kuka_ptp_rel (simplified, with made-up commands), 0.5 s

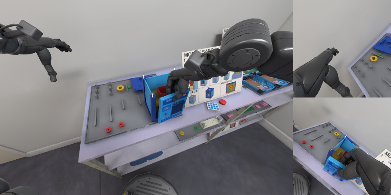R joints 117 38 -85 115 95 -66 45, 424 -20 200, -16 10 -98, 76 65 -6, 8, tips 16 34 125, 21 58 125, 4 57 125, -12 56 122, -27 55 109. L joints 126 86 -79 122 73 -88 46, 440 416 284, 25 7 -97, -94 -24 -26, 96, tips 15 33 109, 21 -127 109, 4 -128 111, -12 -128 107, -30 -123 86. Torso joints 188. Base. Head 12 38. Camera 154 19 471, 67 16 -73, 20 -98 -3

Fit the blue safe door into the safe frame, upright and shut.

R: PTP_REL {A1 -0.80, A2 -1.24, A3 -0.26, A4 -1.74, A5 -1.35, A6 0.84, A7 -1.21}
R: GRIP(0.0)
L: PTP_REL {A1 -0.03, A2 0.02, A3 -0.01, A4 -0.04, A5 0.00, A6 0.05, A7 -0.04}
